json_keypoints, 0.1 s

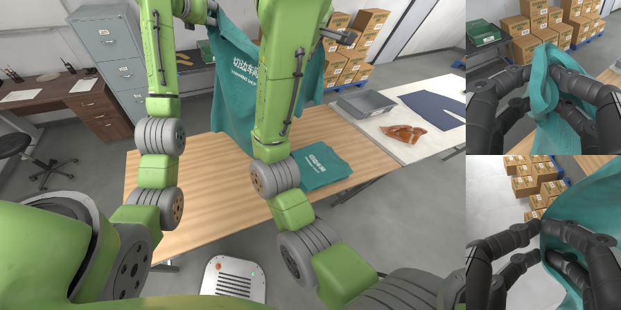R 600 -94 1517, 86 -35 -37, -31 22 -92, 0, tips 18 -7 144, 18 5 144, -18 8 144, -18 -8 145. L 780 214 1517, 93 -20 -31, -21 -98 0, 1, tips 17 10 145, 18 -7 143, -18 -9 144, -18 7 144. Base. Head 10 52. Camera 110 14 1643, 60 11 -79, 17 -98 0
{"right": {"points": [496.7, -52.6, 1562.0, 603.0, -96.6, 1526.6, 596.8, -92.3, 1508.1], "thumb": [18.1, -7.3, 144.1], "index": [18.4, 4.8, 143.9], "middle": [-18.4, 7.6, 144.0], "ring": [-18.4, -7.8, 144.7]}, "left": {"points": [668.9, 237.8, 1554.7, 778.1, 203.4, 1517.3, 782.5, 223.9, 1517.4], "thumb": [17.4, 9.8, 145.0], "index": [18.4, -7.1, 143.3], "middle": [-18.4, -8.6, 144.1], "ring": [-18.4, 7.3, 143.6]}, "base": [0.0, 0.0, 0.000], "head": [0.176, 0.906]}

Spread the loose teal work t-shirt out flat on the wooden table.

{"right": {"points": [496.3, -52.3, 1561.9, 602.8, -96.5, 1526.8, 596.6, -92.1, 1508.3], "thumb": [18.3, 14.3, 131.1], "index": [18.4, -26.5, 122.4], "middle": [-18.4, -24.2, 122.6], "ring": [-18.4, 24.9, 122.9]}, "left": {"points": [668.7, 238.0, 1554.8, 778.0, 204.0, 1517.4, 782.3, 223.6, 1517.5], "thumb": [18.7, -13.3, 131.7], "index": [18.4, 22.7, 124.3], "middle": [-18.4, 23.2, 123.7], "ring": [-18.4, -23.5, 124.3]}, "head": [0.178, 0.906]}
